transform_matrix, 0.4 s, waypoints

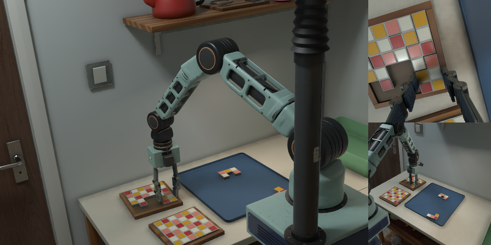R 584 153 36, 0 1 -100, -8 -100 -1, 48. Base. Camera -731 742 882, 82 -42 -38, -48 -87 -8
matrix: 0.997 -0.082 0.001 0.584 -0.082 -0.997 0.010 0.153 0.000 -0.010 -1.000 0.036; gripper: 0.048
base: 0.000 0.000 0.000

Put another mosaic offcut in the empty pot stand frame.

matrix: 0.997 -0.082 0.001 0.584 -0.082 -0.997 0.009 0.153 0.000 -0.009 -1.000 0.035; gripper: 0.063
